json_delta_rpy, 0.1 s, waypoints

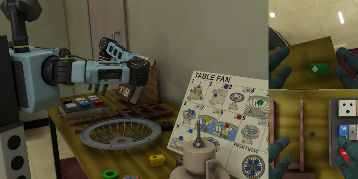R 336 -131 140, -30 19 -94, 50 86 1, 77, tips 19 -47 131, 19 47 131, -19 47 131, -19 -47 131. L 454 352 85, -34 31 -89, 70 71 -1, 77, tips 19 47 131, 19 -46 131, -19 -47 131, -19 47 131. Base. Camera -727 -1148 481, 78 58 -23, 59 -81 -6

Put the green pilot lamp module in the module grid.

{"right": {"position": {"x": -29.3, "y": -97.6, "z": 12.6}, "rotation": {"roll": -2.2, "pitch": -2.4, "yaw": 0.2}, "thumb": {"thumb_x": 0.0, "thumb_y": -0.2, "thumb_z": 0.0}, "index": {"index_x": 0.0, "index_y": 0.6, "index_z": -0.1}, "middle": {"middle_x": 0.0, "middle_y": 0.2, "middle_z": 0.0}, "ring": {"ring_x": 0.0, "ring_y": -0.3, "ring_z": 0.0}}, "left": {"position": {"x": 14.2, "y": 3.5, "z": -22.0}, "rotation": {"roll": 1.1, "pitch": -0.2, "yaw": -0.1}, "thumb": {"thumb_x": 0.0, "thumb_y": 0.2, "thumb_z": 0.0}, "index": {"index_x": 0.0, "index_y": -0.1, "index_z": -0.4}, "middle": {"middle_x": 0.0, "middle_y": -0.3, "middle_z": 0.0}, "ring": {"ring_x": 0.0, "ring_y": -1.4, "ring_z": -0.5}}}
